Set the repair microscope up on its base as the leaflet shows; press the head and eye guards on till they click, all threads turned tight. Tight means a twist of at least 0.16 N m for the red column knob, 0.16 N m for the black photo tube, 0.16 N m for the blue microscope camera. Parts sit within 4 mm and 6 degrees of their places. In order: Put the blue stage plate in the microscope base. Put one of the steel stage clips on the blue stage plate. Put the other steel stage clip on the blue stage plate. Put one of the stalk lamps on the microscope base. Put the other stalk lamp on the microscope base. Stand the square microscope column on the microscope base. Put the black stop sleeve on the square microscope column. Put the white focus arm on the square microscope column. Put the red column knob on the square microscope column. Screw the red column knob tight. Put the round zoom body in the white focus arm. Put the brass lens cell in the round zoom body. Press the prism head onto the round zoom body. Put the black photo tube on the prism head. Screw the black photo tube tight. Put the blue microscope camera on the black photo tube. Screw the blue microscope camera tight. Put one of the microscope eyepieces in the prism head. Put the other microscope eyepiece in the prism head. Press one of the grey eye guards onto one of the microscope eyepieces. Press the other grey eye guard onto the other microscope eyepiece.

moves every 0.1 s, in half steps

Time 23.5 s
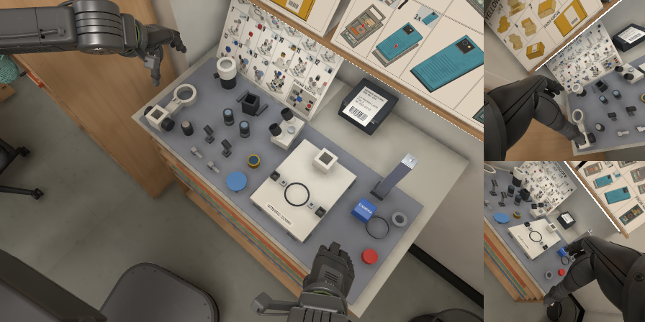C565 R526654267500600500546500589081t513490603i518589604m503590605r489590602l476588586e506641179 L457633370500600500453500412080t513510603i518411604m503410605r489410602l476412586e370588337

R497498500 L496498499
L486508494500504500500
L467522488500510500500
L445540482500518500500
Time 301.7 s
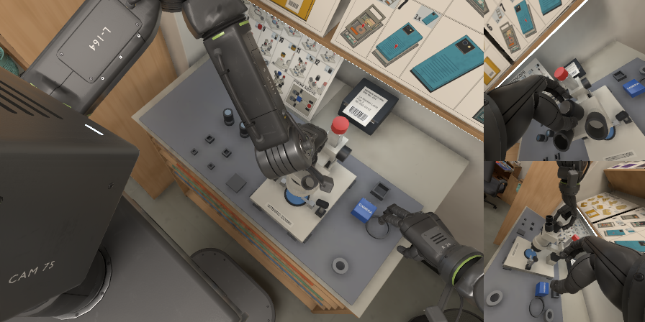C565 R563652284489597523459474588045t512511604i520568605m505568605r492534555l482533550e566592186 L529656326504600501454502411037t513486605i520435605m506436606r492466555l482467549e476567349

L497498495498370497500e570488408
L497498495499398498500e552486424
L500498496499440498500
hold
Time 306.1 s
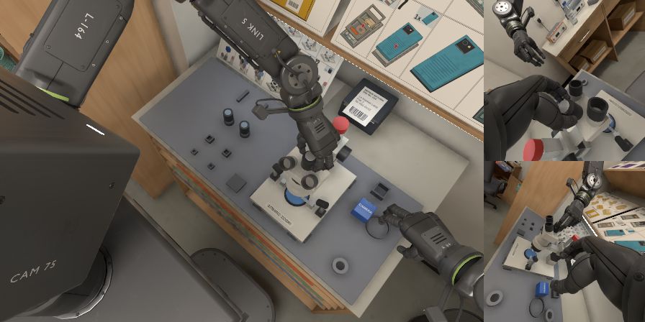C565 R562652284489597523459474588045t512511604i520568605m505568605r492534555l482533550e566592185 L529656325500600502433499574031t513484605i521440605m505439606r492465547l482465543e462564359

L494496499497390495500r500501505l500502505
L496498500498406497500t500502500l500501504e518446454
L497498502498412497500i499499500
L496500505500402496500t500499500r500500502l501501502e522480470
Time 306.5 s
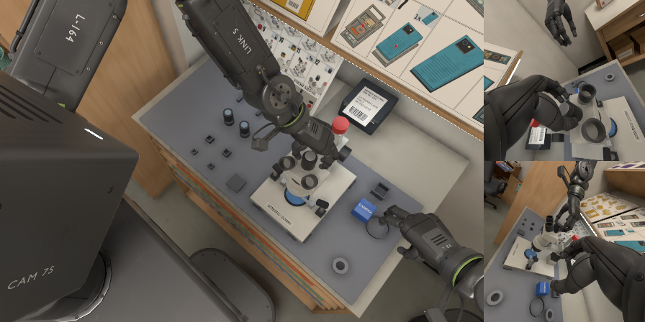C565 R563652284489597523459474587045t512511604i520568605m505568605r492534555l482533550e566592185 L529655324502600500405502532038t513487605i520436605m505436606r492466552l482467547e464554351

L496500505500386496500r500500502l501501502e518506491
L493500504499374498500l501501502e517542516
L491502501497370499500r500500502e519580535
L488502500498370501500t500499500l500500501e532596530
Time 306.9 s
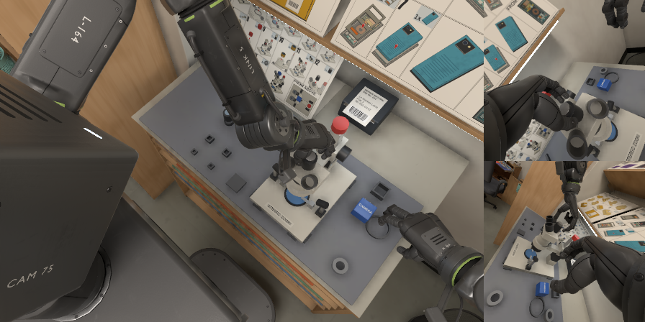C565 R562652284489597523459474588045t512511604i520568605m505568605r492534555l482533550e566592186 L530655325504600500411504455038t513486605i520436605m505436606r492466554l482468549e467559352

L490502499497370499500e553574495
L492500498497368499500r500500501e572536453
L495500496498368497500l500500501e577516434
L497498495498368497500e575496416
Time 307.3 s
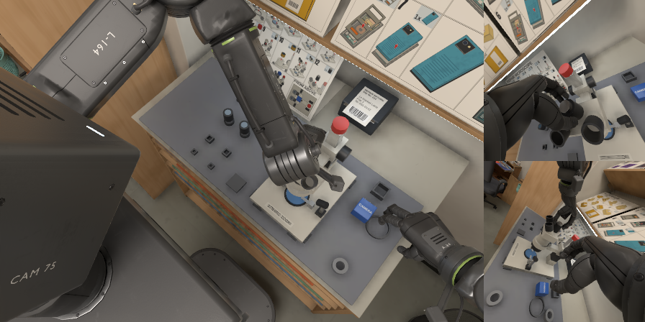C565 R563652284489597523459474588045t512511604i520568605m505568605r492534555l482533550e566592185 L528656325504600501468502405037t513486605i520436605m505436606r492466555l482468550e476567348

L497498495498376497500e565486411
L498498497501410497500
hold
hold
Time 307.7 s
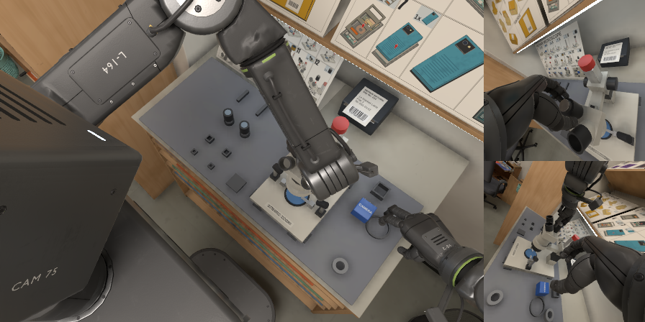C565 R563652284489597523459474588045t512511604i520568605m505568605r492534555l482533550e566592186 L528656325504600503515502401037t513486605i520436605m505436606r492466555l482468550e484566337

hold
hold
hold
Lt500495500i500505500m500506499
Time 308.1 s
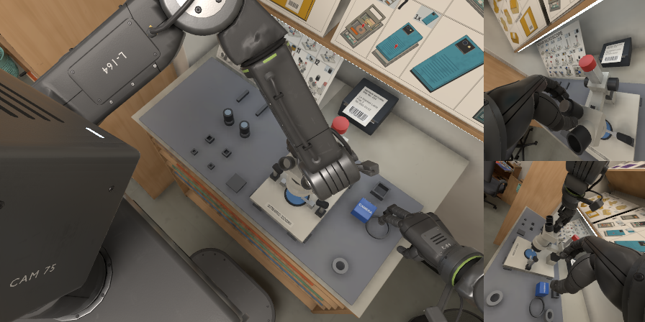C565 R563652284489597523459474587045t512511604i520568605m505568605r492534555l482533550e566592186 L529656325504600503516502401037t513486605i520436605m505436606r492466555l482468550e485566337

L497498499500502500500
L497498499500504500500t500495500i500505500m500506500
L496498500500514500500t500495500i500505500m501505500
L497500499500548500500t499500500i500501500m501500500e480506533
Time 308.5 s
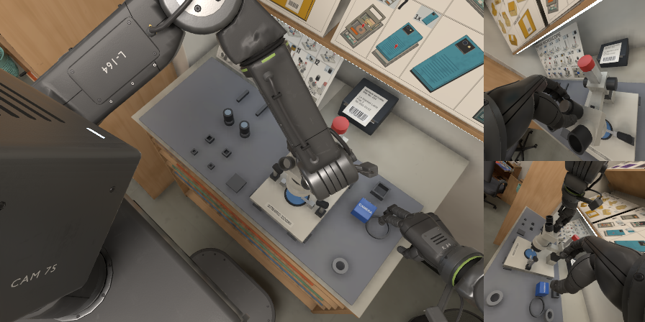C565 R563652284489597523459474588045t512511604i520568605m505568605r492534555l482533550e566592186 L529656325504600503511503401028t513481605i520441606m505441606r492466555l482468550e485565337

L498500501501588502500t500492498i500504499m500503498r500500499l500499499e461510559
L497500499502614503500t501484496i499507498m500507497r500500498l501500498
L497498499502626503500t501479493i499510497m499510496r500500497e435496570
L496498498502632503500t501480494l501500498e420514584
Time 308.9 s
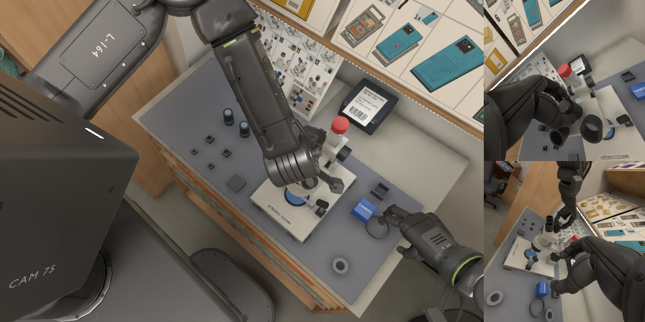C565 R562652284489597523459474587045t512511604i520568605m505568605r492534555l482533550e566592186 L529656325503600501449503414025t513479604i520442605m505442605r492466553l483467548e477566347

L496498498502634503500t501479494i499510498m500510497r500500498l500500498e404532596
L496498500503632501500t501480494r500500498l500500498
L496498500503632501500r500500498l500500498e417496553
L496498500503632501500r500500498l500500498e443462518
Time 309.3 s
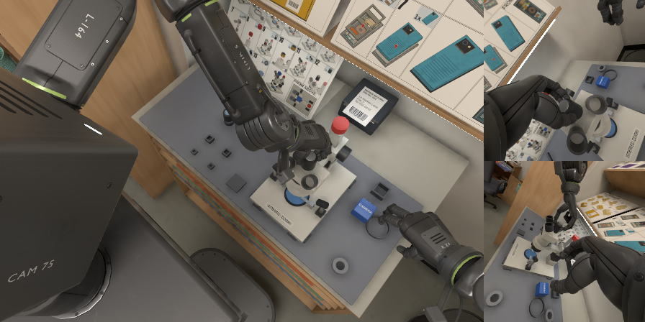C565 R562652284489597523459474588045t512511604i520568605m505568605r492534555l482533550e566592185 L529656325502600501406502465024t514479604i520442605m505442605r492466551l482467546e462568360

L496498498502630503500
L497496499501606502500i499510497r500500498l500499498
L496496500501580502500
L497496502500562500500
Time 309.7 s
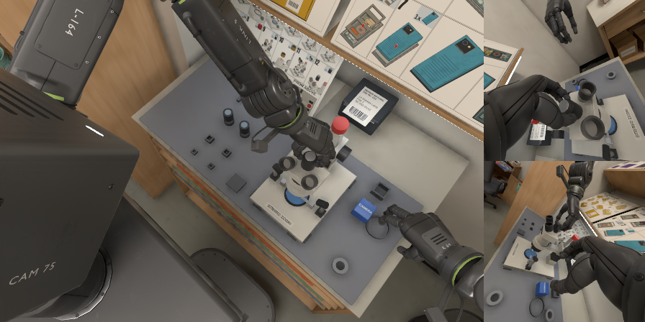C565 R563652284489597523459474588045t512511604i520568605m505568605r492534555l482533550e566592185 L529656325501600502406501534024t513479604i520442605m505442605r492467549l482466544e460559357

L497496499500554500500r500499499l500499499
L497496499500552500500e523488476
L498498497501572502500t501485496i499507499m500508498e519508493
L496498498502598503500t501486496r499499499l500499499e516536511
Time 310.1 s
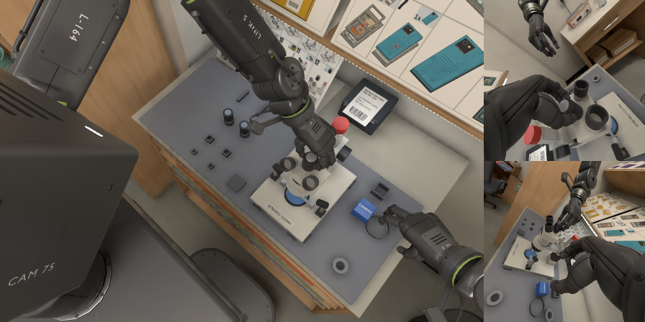C565 R562652284489597523459474588045t512511604i520568605m505568605r492534555l482533550e566592185 L529656324502600501425501566025t514480604i520442605m505442605r492466548l482466543e464556353

L496500500504618507500t501484495i499508498m500508497e517564525
L493500504506624506500t501481494i499509497m499509496e519588531
L495500508505594504500t501479494i499510497m499510496r500499499e515574524
L495500508503552501500i499509497e509550515
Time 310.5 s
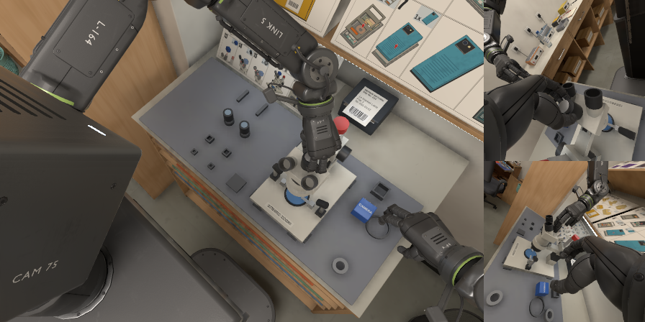C565 R563652284489597523459474588045t512511604i520568605m505568605r492534555l482533550e566592185 L529656325500600503479497598024t514480604i520443605m504443605r491465547l482465543e467567357

Lm500509497
Lt500484496i499507499m501507498r500499500
Lt499486497i499506499m501506498
L497498499500500500500t499486496
